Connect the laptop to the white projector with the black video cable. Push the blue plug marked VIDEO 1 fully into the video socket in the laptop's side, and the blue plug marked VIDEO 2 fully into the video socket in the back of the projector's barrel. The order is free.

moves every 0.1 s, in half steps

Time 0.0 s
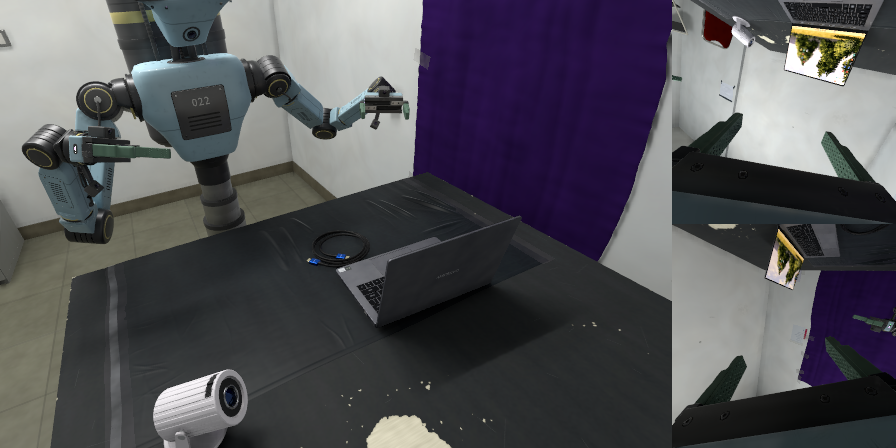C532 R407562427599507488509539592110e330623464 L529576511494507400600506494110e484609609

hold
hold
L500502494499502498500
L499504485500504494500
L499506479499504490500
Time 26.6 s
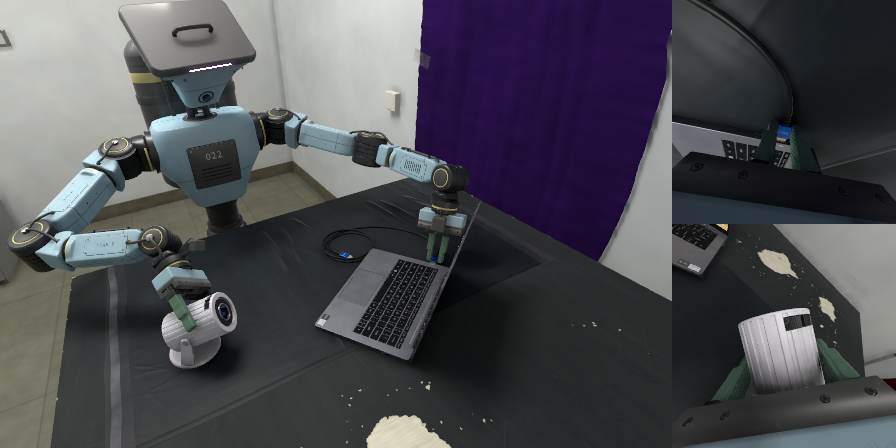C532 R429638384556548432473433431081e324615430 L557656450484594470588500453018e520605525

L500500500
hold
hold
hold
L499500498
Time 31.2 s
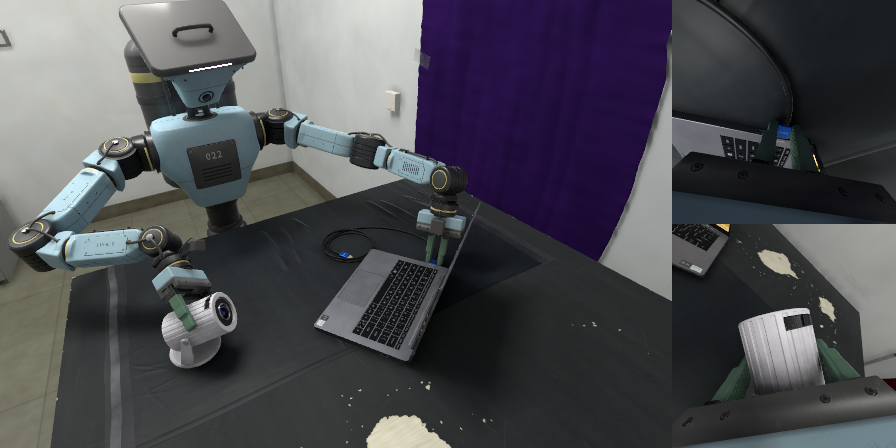C532 R429638384556547432473433431081e324616430 L556655447486595473588500453018e518605521

L495504491482500508500e514510527
L495504493494500502500
L495500493514500493500
L495502491504500499500
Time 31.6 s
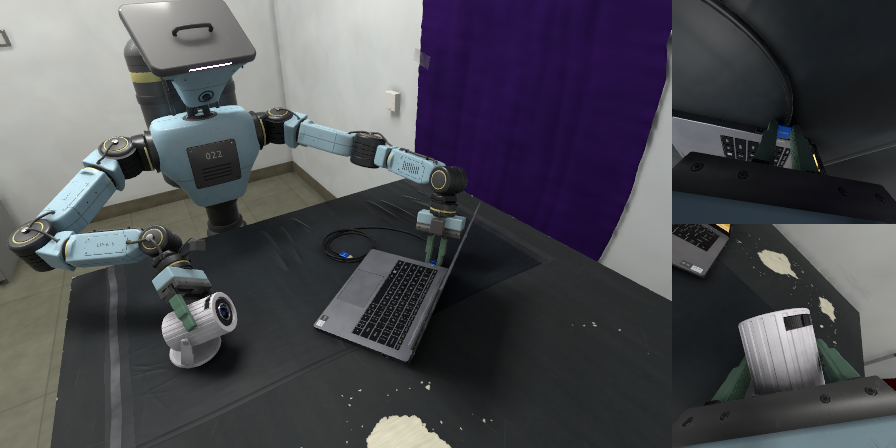C532 R429638384556547432473433431081e324615430 L555655447486595472588500453018e518604521

L495504491484500508500
L495504493496500501500
L494500494516500492500
L493500492509502495500
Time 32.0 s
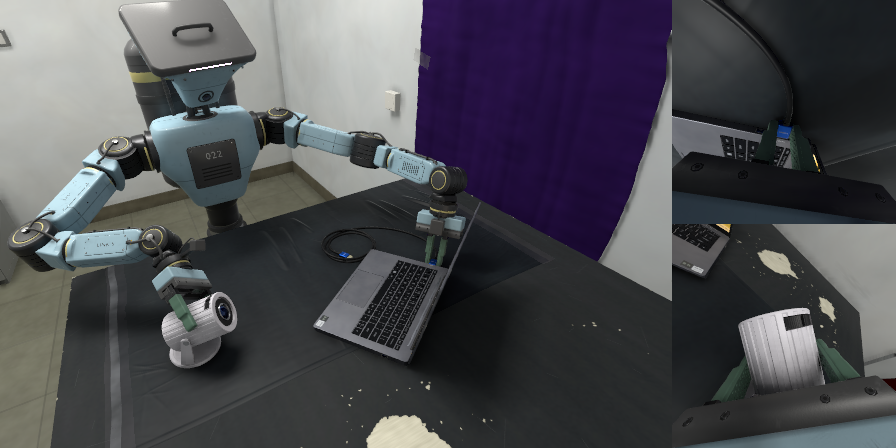C532 R429638384556547432473433431081e324615430 L555655446486595473588500453018e518604521

L493504492493502505500
L495504493491500505500
L495502493
hold
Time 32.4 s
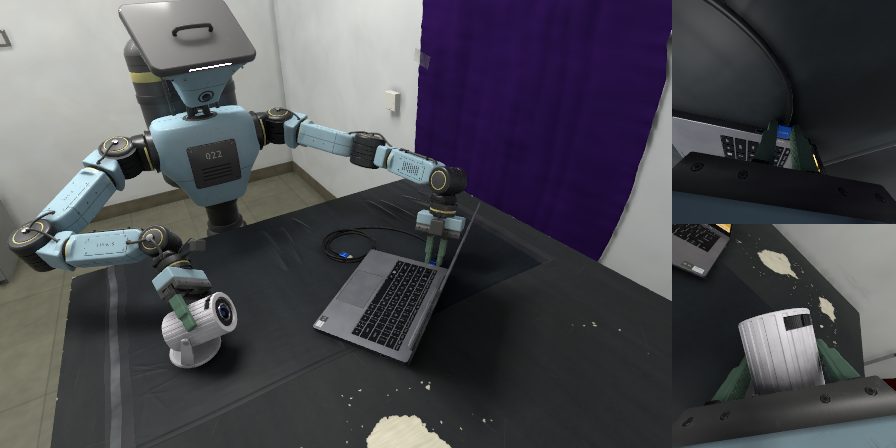C532 R429638384556547432473433431081e324616430 L555655446485594470588500453018e519605522

hold
L495502493506502498500
L495502491509502495500
L495504491494500502500
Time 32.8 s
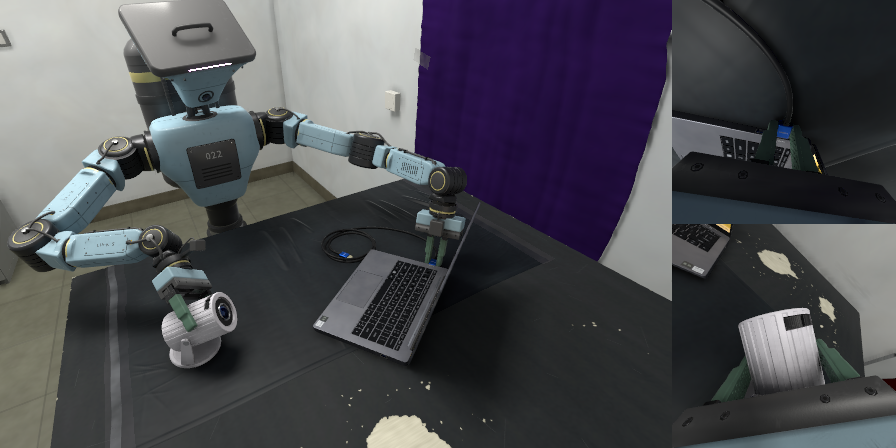C532 R429638384556547432473433431081e324615430 L555655446487596474588499453018e517604520

L495504491481500511500
L495504493495500504500
L493500492516500490500
L492500490509500495500
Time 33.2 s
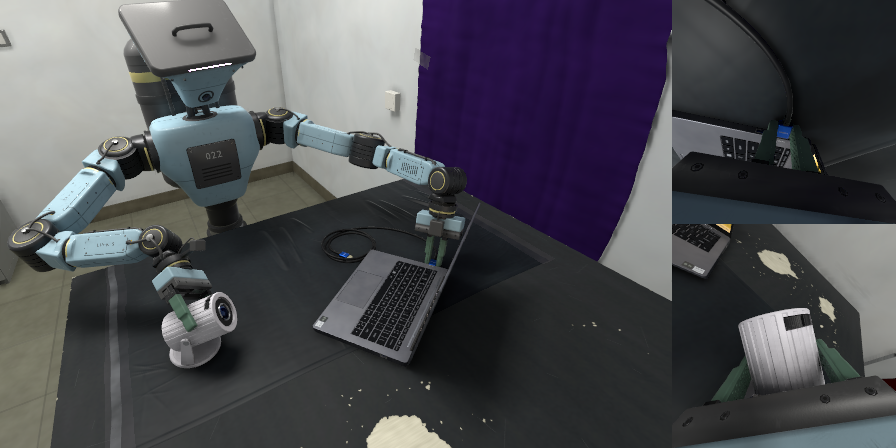C532 R429638384556547432473433431081e324616430 L555655446487596474588499453018e518604520

L495504491493500505500
L499502496491500505500
L500502500
L501502502
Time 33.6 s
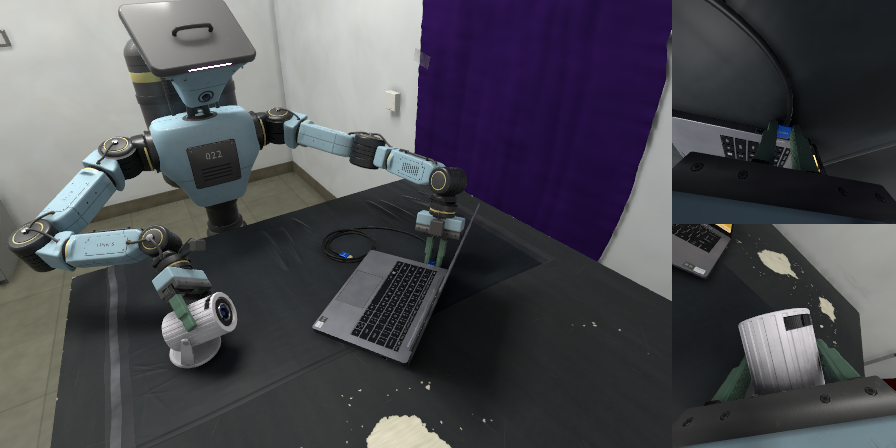C532 R429638384556547432473433431081e324616430 L555655446484594470588500453018e518605522

L501502504
hold
hold
hold
R499502498500500500529 L501502502
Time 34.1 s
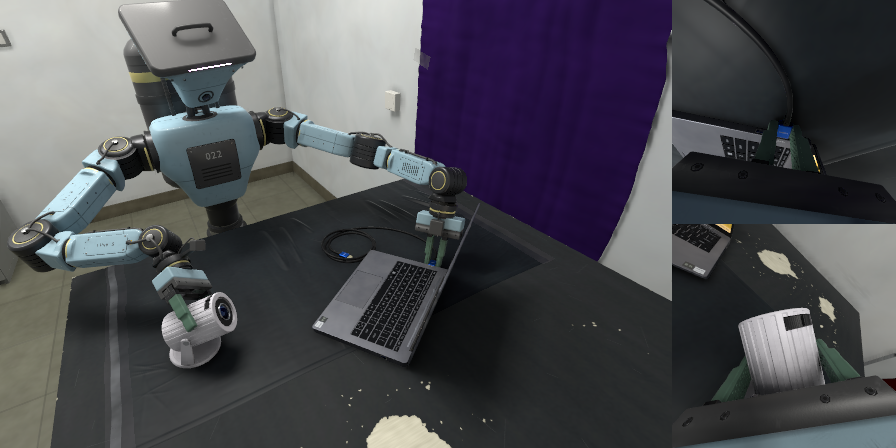C532 R429638384556547432473433431081e324616430 L555655446484594469588499453018e519605522

L500502500500500500516
hold
hold
hold
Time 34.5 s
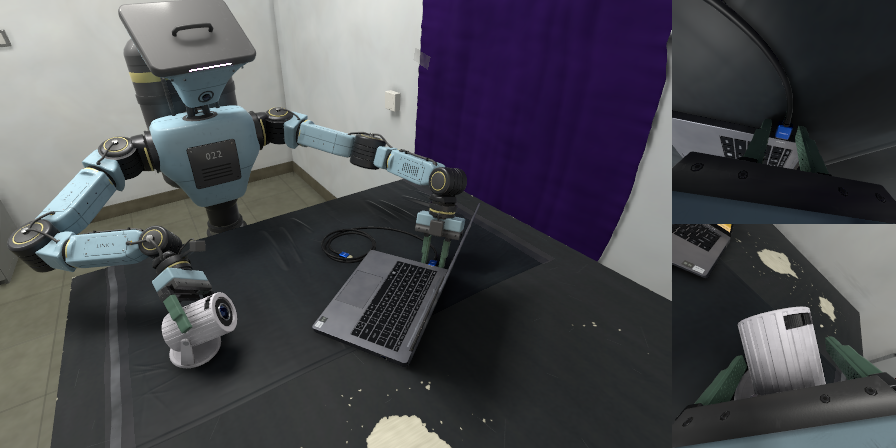C532 R429638384556547432473433431110e324616430 L555656446484594469588499453034e519606522

R499498503 L500498500
R492492513 L501490502
R481484524 L502478506
R470474536 L506466511
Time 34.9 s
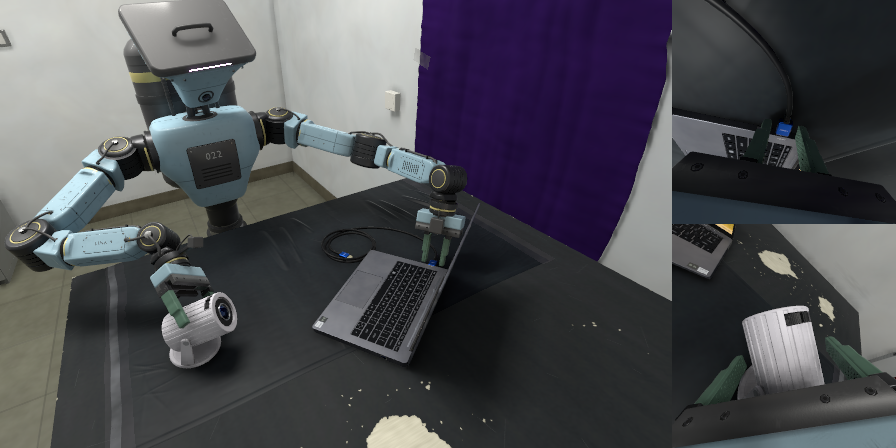C532 R427636386556547432473433431110e321615430 L555653446484594469588499453034e519605523

R465468546500498500500 L505460515500500500503
R473468550499494504500 L502458518
R485474549495488510490 L498454524500500500512
R508482548490476520500e498472494 L488450532e523484549
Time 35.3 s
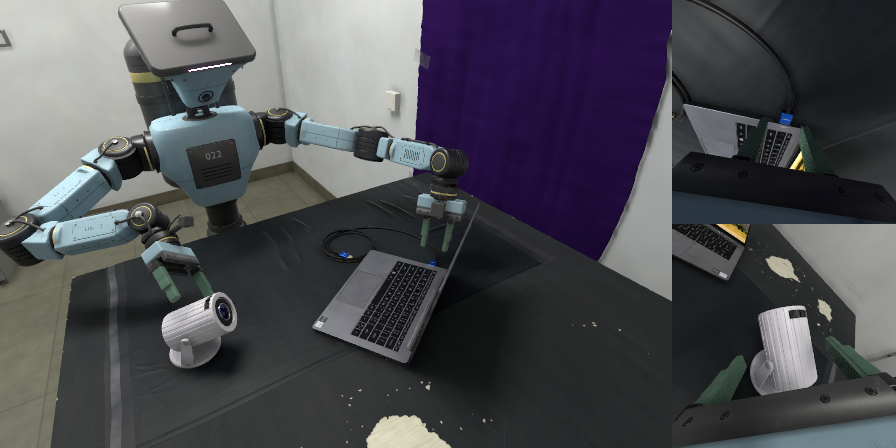C532 R421630397557548434479431431105e315612431 L555644450485594469588499453046e522602528

R525486548488468527487e517468488 L480448541500500500509
R537488551485464531500e526468485 L477448544
R540492550484460533492 L477448544501502502505
R542494547485460535500 L480458534
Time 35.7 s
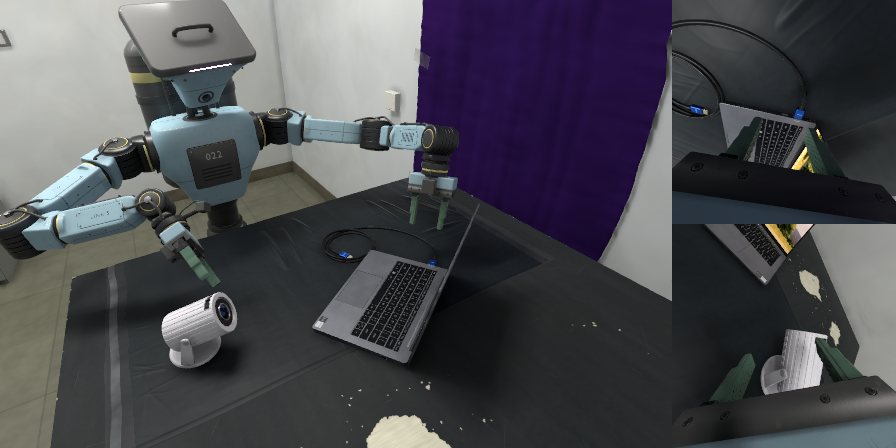C532 R428627408562555444514422439084e320604428 L550632460485594469588499453060e527599541

R542494549486460534492 L485470524
R543494551484458533500 L492484513
R543496551484458533492 L496494508
R545498550484460533500
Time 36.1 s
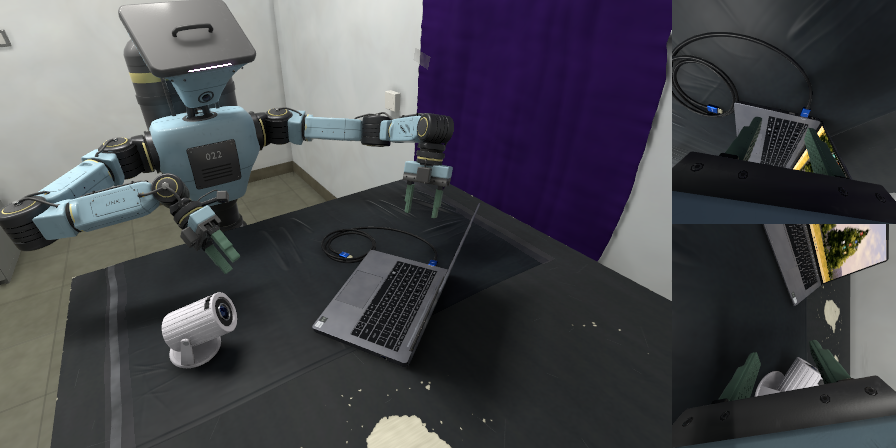C532 R438626419562565456550424459068e331597425 L548628464484594470588500453060e528598545

R547502549483460531492
R549506551484458529500
R552508552484456529494
R554512553483456529500
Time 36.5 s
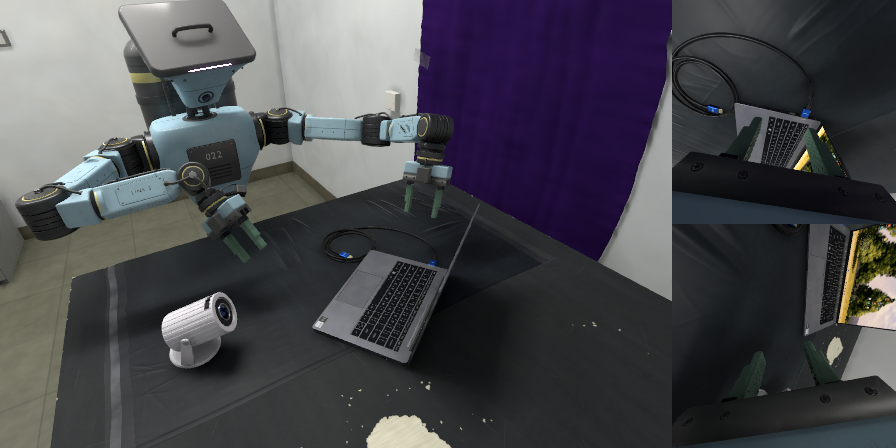C532 R449627431558574466576436488054e346591425 L548628464484594470588500453060e528598545

R557516554482456527493
R561520555484456527500e586476517
R563524554486456526494e588478522
R566528556485454524500
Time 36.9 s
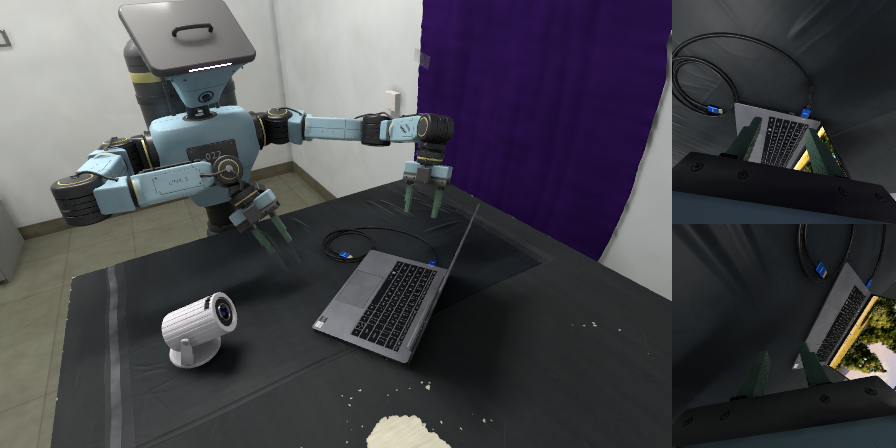C532 R462632443551582474586455523041e365586428 L548628464484594470588500453060e528598545

R566532557484454522494
R568534557484454522500
R571532558484452522494
R571534558483452523500
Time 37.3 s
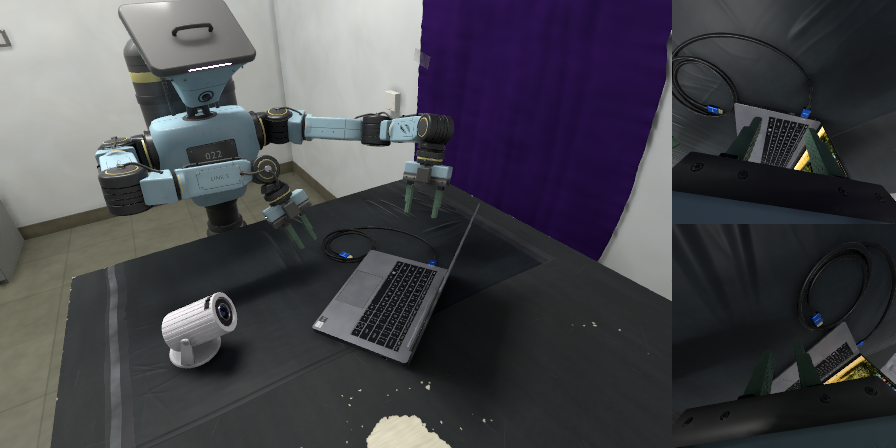C532 R477639455543588481578475558029e385586437 L548628464484594470588500453060e528598545

R568532555484454522496
R554526545488464519500
R538520531491474511500
R522510516496484506500
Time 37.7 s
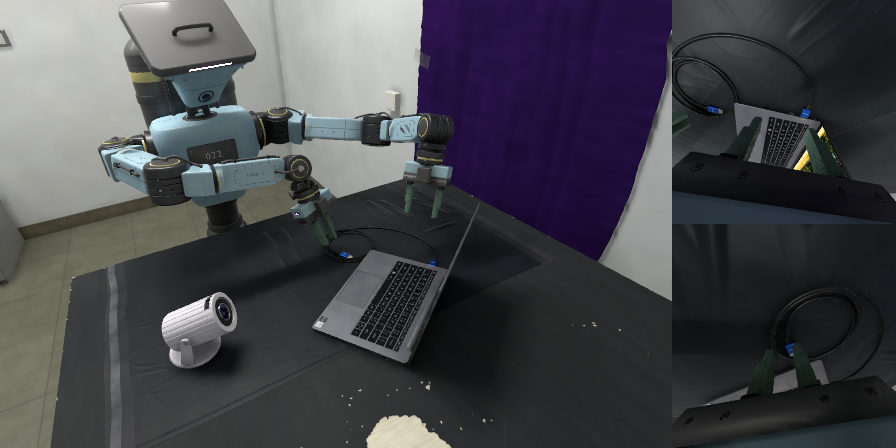C532 R489645465535592483561492579025e400588449 L548628464484594470588500453060e528598545

R508502506
R503500501
hold
hold
hold
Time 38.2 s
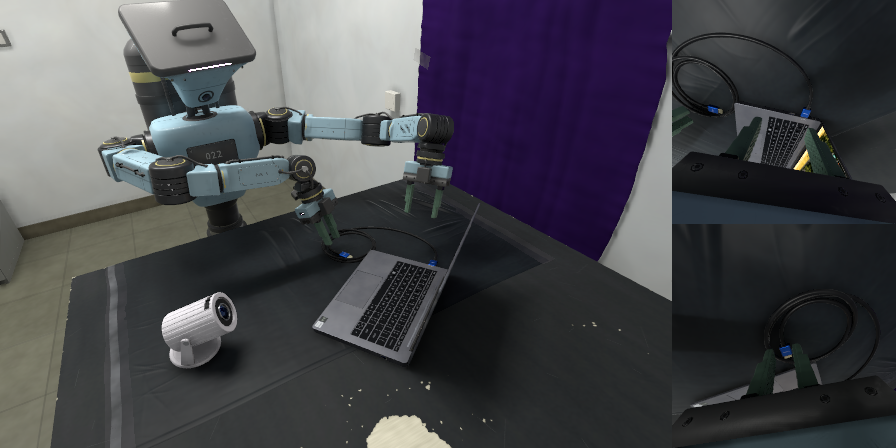C532 R491646466534592483559493581025e401589451 L548628464484594470588500453060e528598545

R510508492500498500500
R523518486500498500497
R526522485500498500500
R526520483
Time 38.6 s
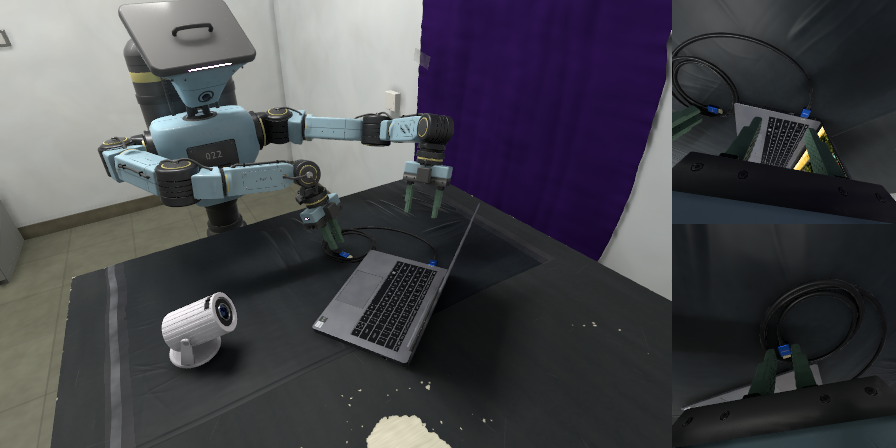C532 R495649464534593484558493581022e404592453 L548628464484594470588500453060e528598545

R519520487
R512520492
R507514495
R504510499
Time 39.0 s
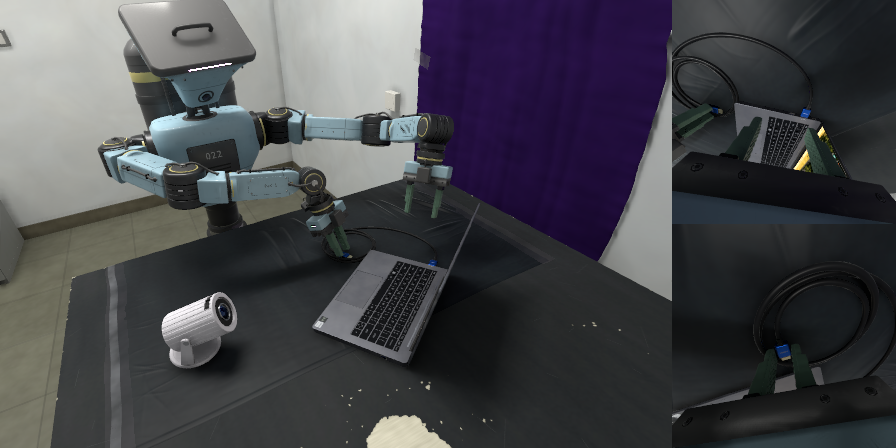C532 R498652462534592484558493581022e406595455 L548628464484594470588500453060e528598545

R505506502
R506504506
R505502507
hold
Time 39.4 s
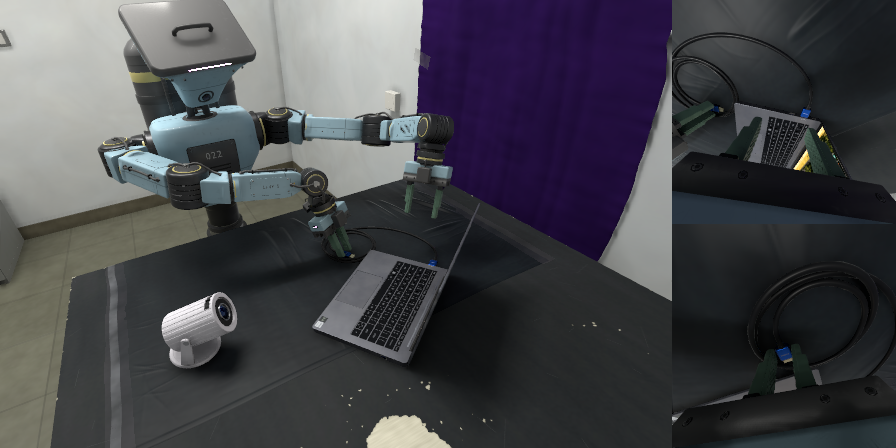C532 R499654463534592484558493581022e407595457 L548628464484594470588500453060e528598545

hold
hold
R502502499
R502506499
R500506500
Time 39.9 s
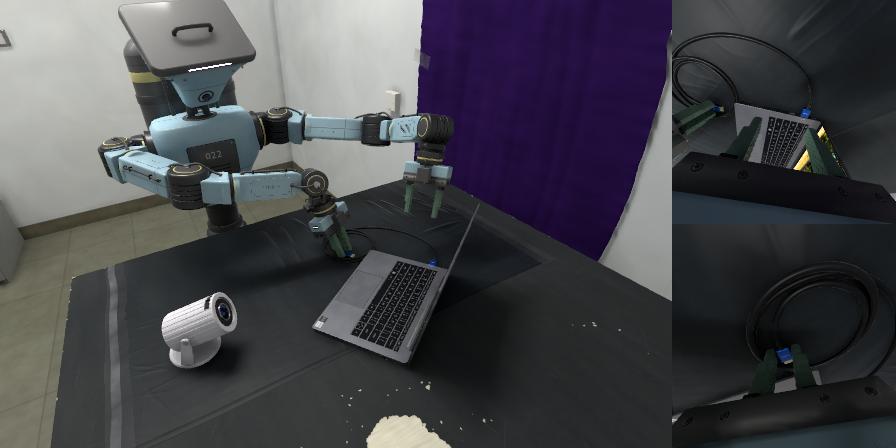C532 R499654463534592484558493581022e407596457 L548628464484594470588500453060e528598545

R500504500
hold
hold
R500500500500500500490
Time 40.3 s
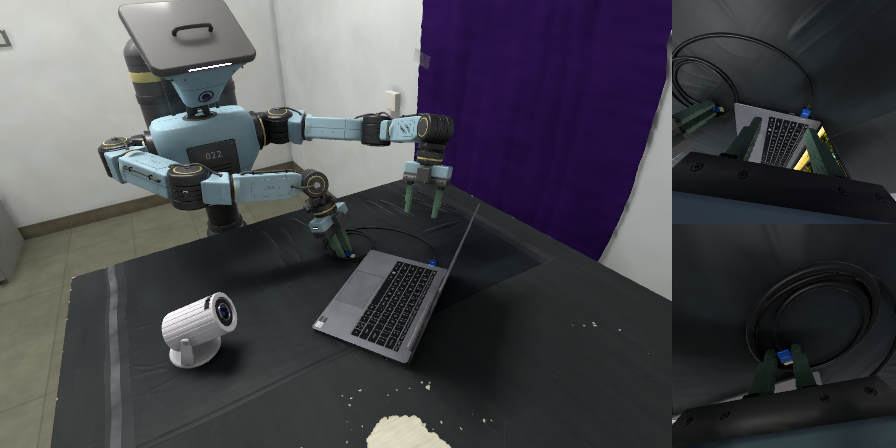C532 R499655463535592484558493581021e407596457 L548628464484594470588500453060e528598545

R500500500500500500490
R500500500500500500490
R500500500500500500491
R500500500500500500491
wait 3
R495494504
R490486508e495484491
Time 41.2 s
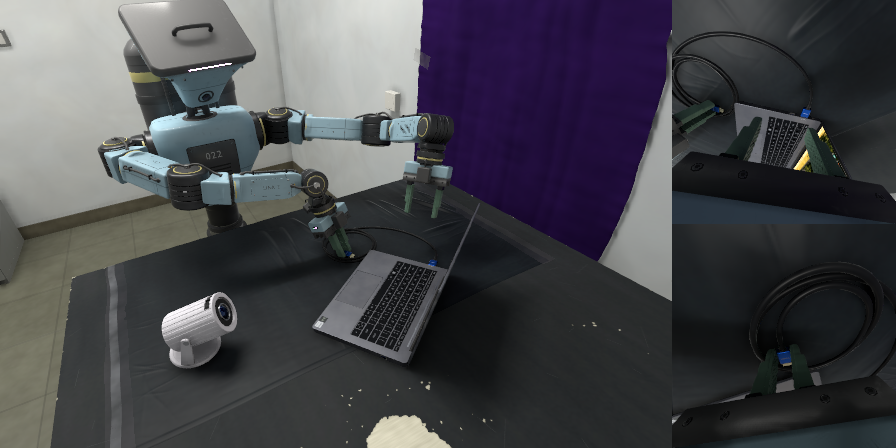C532 R498654463534592484558493581019e407596457 L548628464484594470588500453060e528598545

R487474505499504503500e499474496
R486464503498510507500
R481450500499520509500
R476440498499530509500
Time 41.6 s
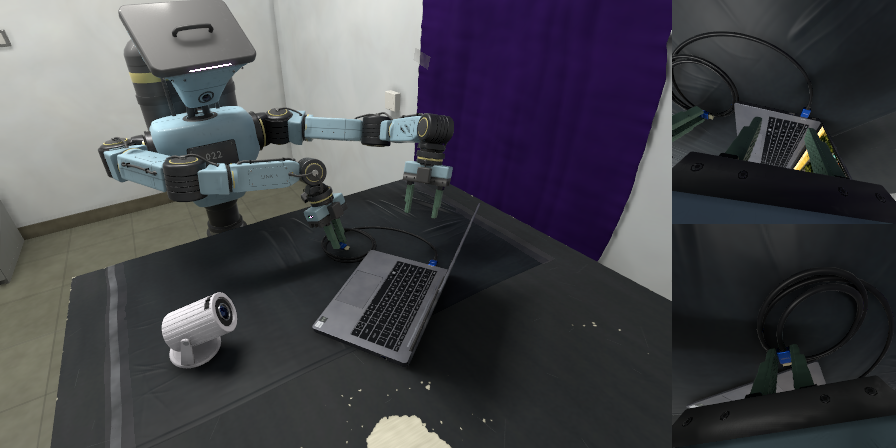C532 R495646464529593480564496576019e406589456 L548628464484594470588500453060e528598545

R468444494501540508500
R463452492505550507500
R461458490508560506500
R461462490512566504500e496474501
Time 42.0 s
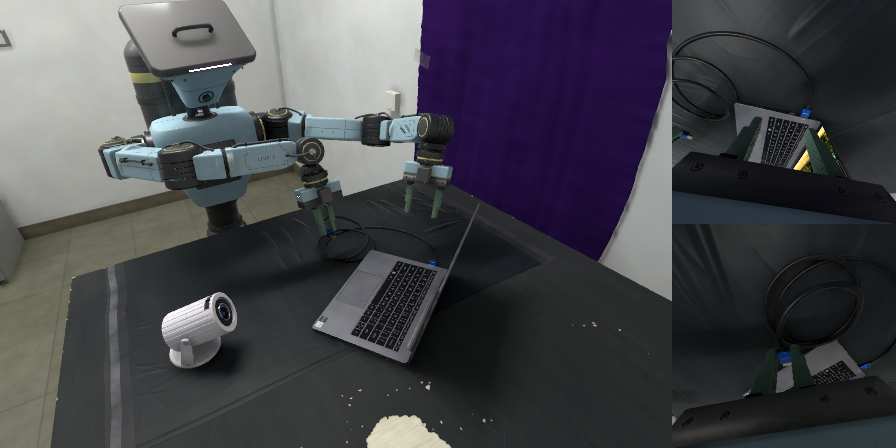C532 R487635462516595475588498547019e406582457 L548628464484594470588500453060e528598545

R458466489512568504500e495478498
R458466489510568503500e492480494
R458470489508568504500e492484494
R460472488507568502500e489484491 L500500500
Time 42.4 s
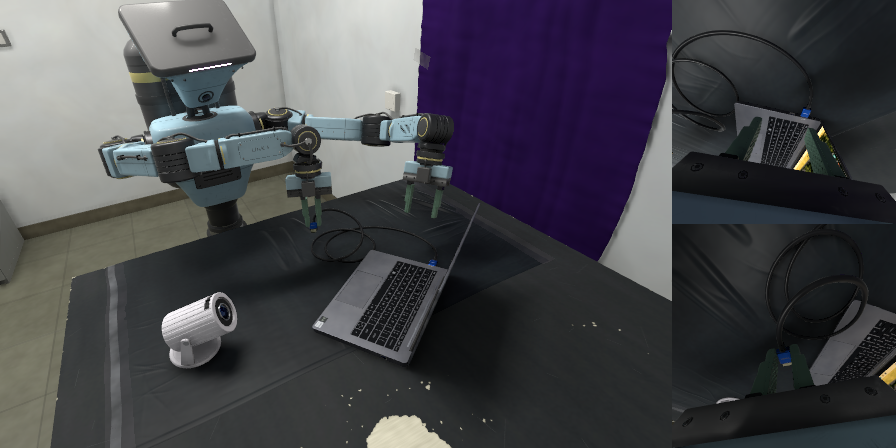C532 R479629460503597477600497503019e404578456 L548628464484594470588500453060e528598545

R460474488506568500500e485484486
R459476487504568501500
R461480486504570501500
R461482486503570501500
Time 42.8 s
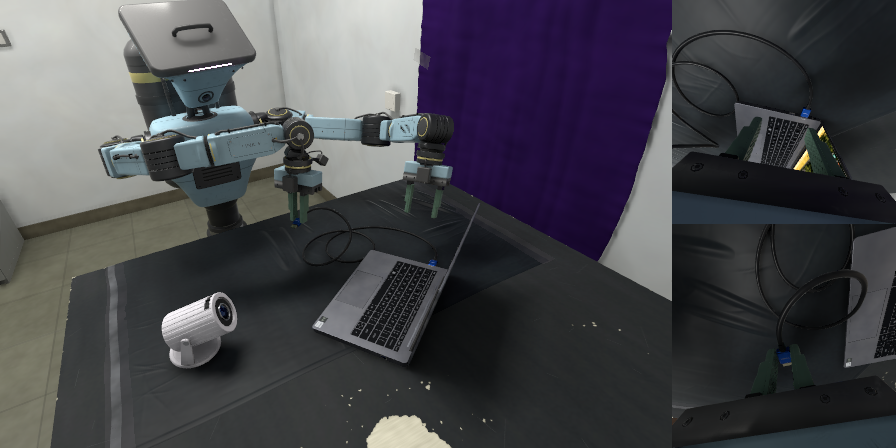C532 R469623457492598484584499446019e400575452 L548628464484594470588500453060e528598545

R459484487501568502500
R461486486501568502500e476490481
R461488484501570502500e472484480
R460488482501570502500e468474481
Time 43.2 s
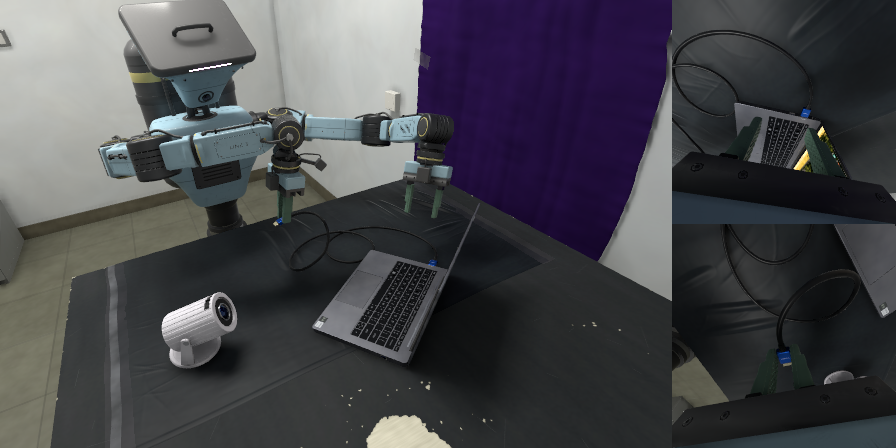C532 R460620454484598492546500411019e395573448 L548628464484594470588500453060e528598545

R460488482501568502500e466476480
R459490480501568504500e465486478
R457494479502570506500
R456494477502570506500
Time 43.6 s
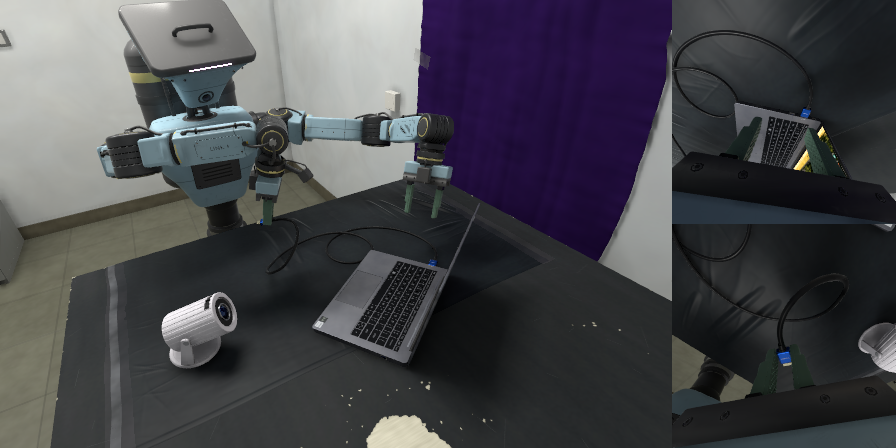C532 R451617449481598502494501400019e387569443 L548628464484594470588500453060e528598545

R456496477504568505500
R458496476504564505500
R474498486502540506500
hold
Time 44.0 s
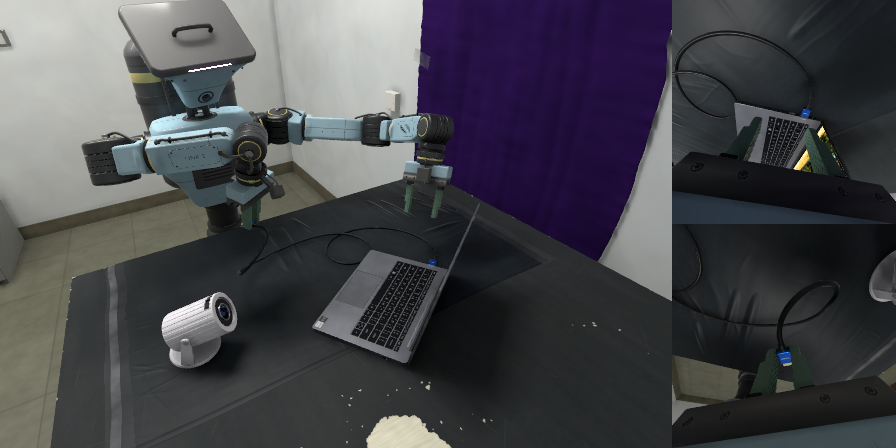C532 R443617445481597513454503411019e379570438 L548628463484594470588500453060e528598545

hold
hold
hold
R480500486503528503500e475494490 L482496489497504492504
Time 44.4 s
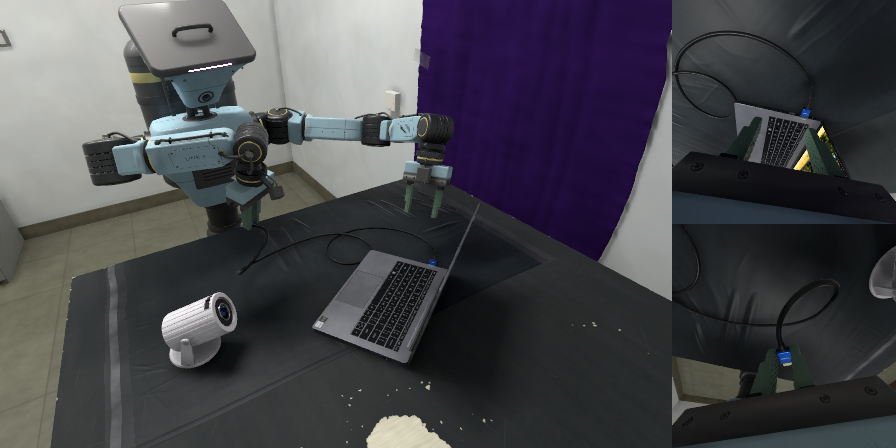C532 R443617445480597513452502412019e379570438 L548628464484594470588500453060e528598545

R461500473504558505500e452494478 L461490478495508485512
R451500468506570506500e440500474 L438484467493514479500
R451502468509568507500e436504475 L427480460492518475507
R452504466509566507500 L422480457491518474500
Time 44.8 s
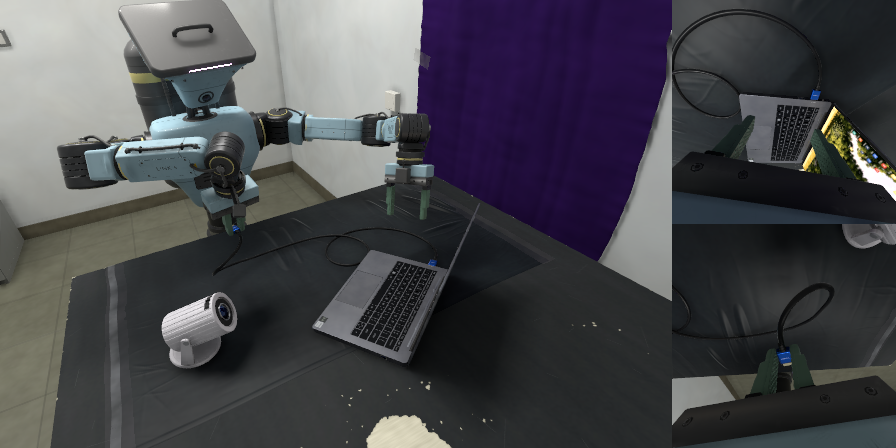C532 R433617438486595526417503445019e367570432 L536625457495594466582484444079e528598545

R450506464508568506500 L419478456490518472508
R449508463510568503500 L419478456490520472500
R450510458513566502500 L419480456491520474508e491486461
R449512456515566501500 L419482456491518474500
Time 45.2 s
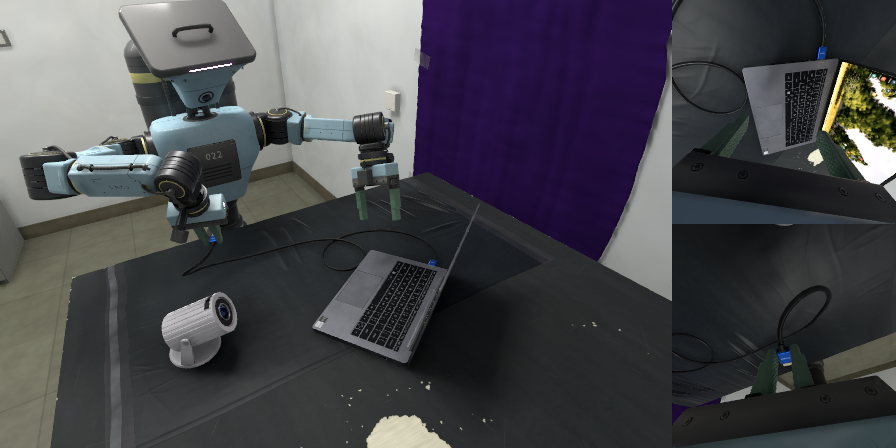C532 R422619430501592538400504494019e349572428 L518621447509591459567464435095e526596539

R446514455515566499500e410510495 L419484456491518474507
R445516451514566497500 L419488456492518475500
R444518447514566497500 L420490458492518475508
R446526447515564495500 L420492458492516475500
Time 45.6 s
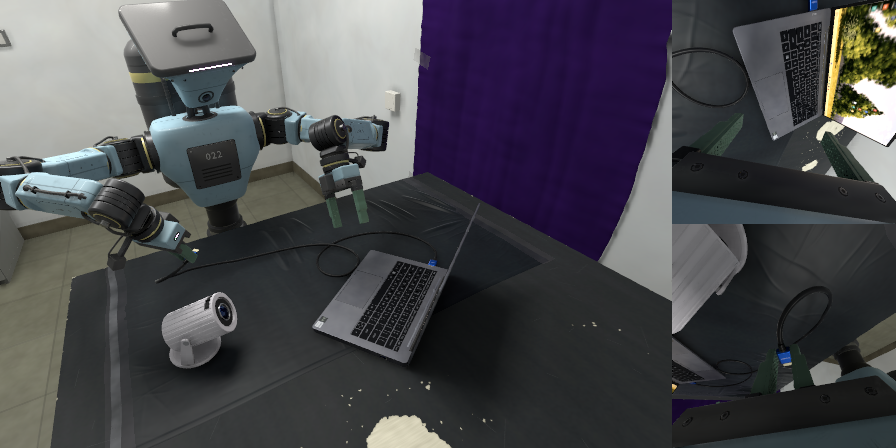C532 R410622419524587542410503544019e329576428 L500618437520584450549447430110e522595527

R449528446513560494500 L420496458492516477500
R451532443512558492500 L419500456492516477500e467492442
R454536442509556490500 L420504458492516477500e463492441
R456540439509554489500 L418504459492516477500e458496440
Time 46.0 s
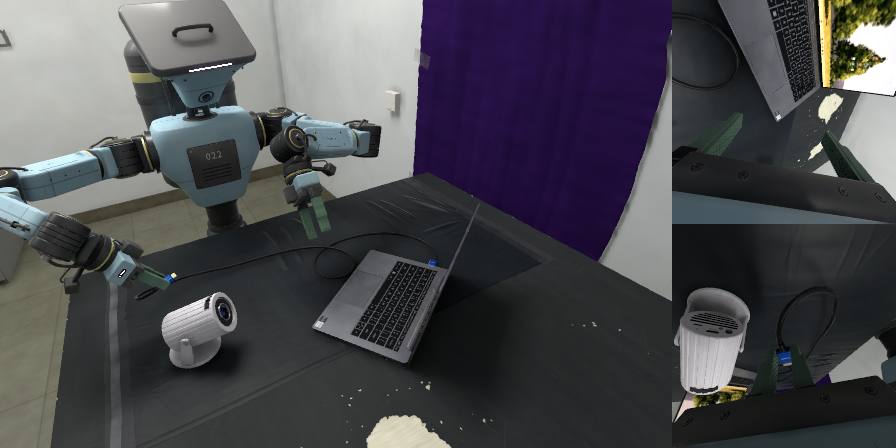C532 R400629406548581534439503579019e312583431 L482617428528577442529436429110e514593514

R458544438507552489500 L421508460493516479500e454498442
R459548438506550487500 L421512460493514479500e451498443
R462548439506548485500 L421514460493514479500e448498446
R468544443504546488500 L421516460491514480500e444502447
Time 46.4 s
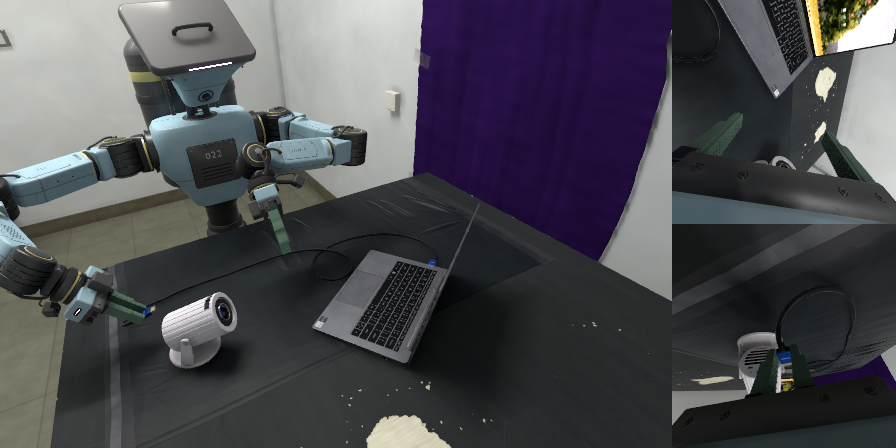C532 R391640393566573516474502597019e301590436 L464620419533568435510429431110e503593501

R479536450503538490500 L419518460492514482500e441504451
R503518467502524493500 L419520460493514481500e434504451
R526504485501512497500 L421520460493514481500e434504457
R532494495500506500500 L421520462493514481500e431502458
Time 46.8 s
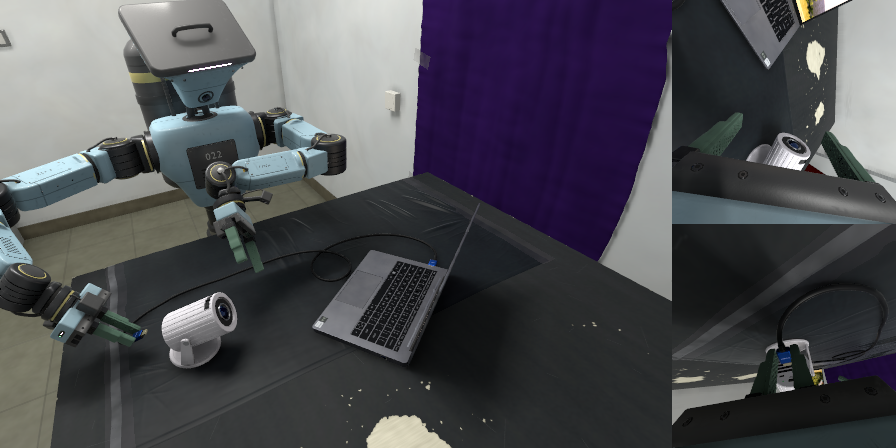C532 R390645385572569504494501600019e300592436 L448624411535560428494425434110e489594490

R525492500 L419520462493514481500e427504462
R515494501e509498495 L417520461493514481500e423508467
R509498501e506496498 L421518462493514481500e426508475
Re502498499 L436514469493512486500e441508482
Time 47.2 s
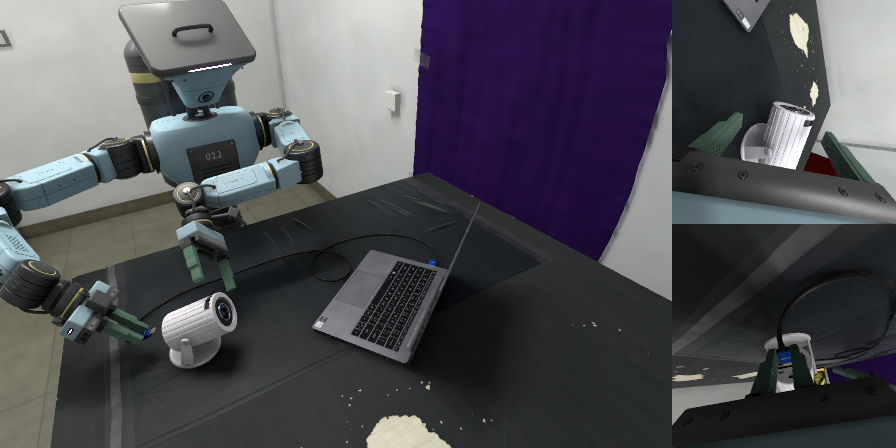C532 R395643385572569503496501600019e302591435 L428628401536550421474424440110e472595483

L455512480494508489500e453506487
L475508490498504494500
L490502495
hold
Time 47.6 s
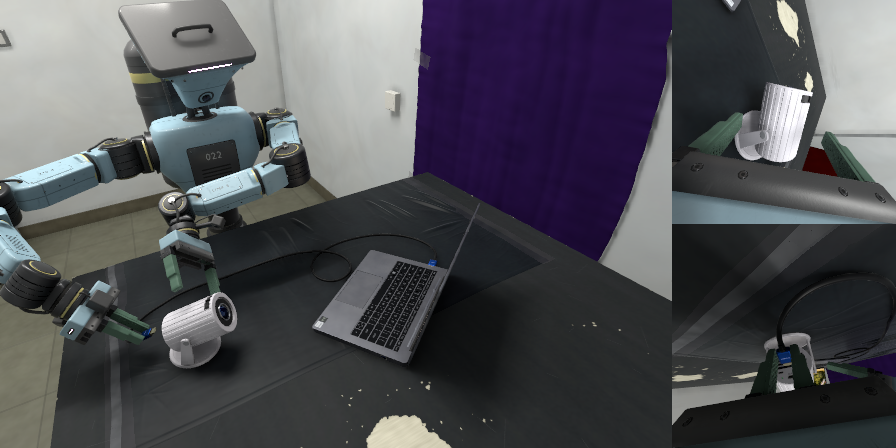C532 R395643385572569503496501600019e302592435 L421630398536546419468424443110e465596481

hold
hold
L505514479500500500496
L513526457501500502494
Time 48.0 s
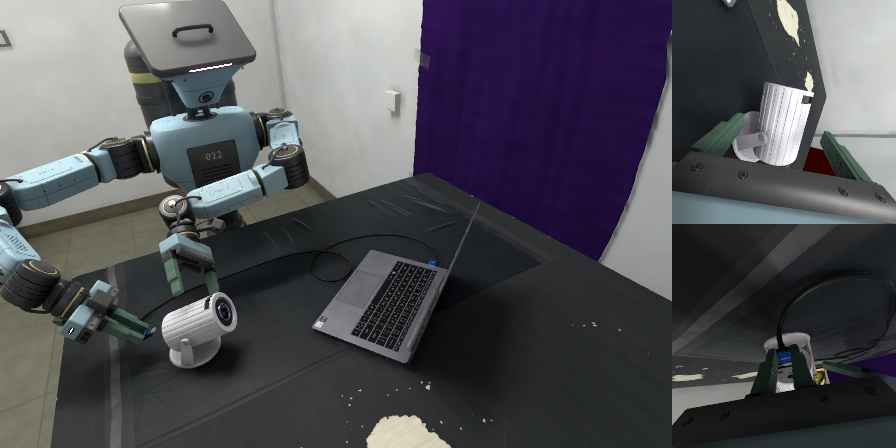C532 R395643385572569503496501600019e302592435 L422632395535546419468424443104e465597481

L515530452
L515526459
L515522465
L513518470
